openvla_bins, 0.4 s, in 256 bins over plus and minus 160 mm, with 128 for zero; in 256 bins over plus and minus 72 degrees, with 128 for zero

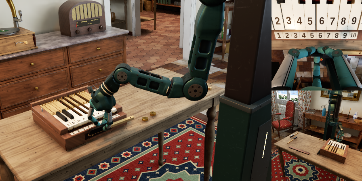R -134 137 1205, -8 85 52, 98 -2 18, 12, tips 0 -13 151, 10 6 152, -16 9 153. Base. Camera 680, -3 -92 -40

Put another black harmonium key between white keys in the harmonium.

103 95 121 122 115 113 0 128 128 128 128 128 128 128 128 128 128 128 128
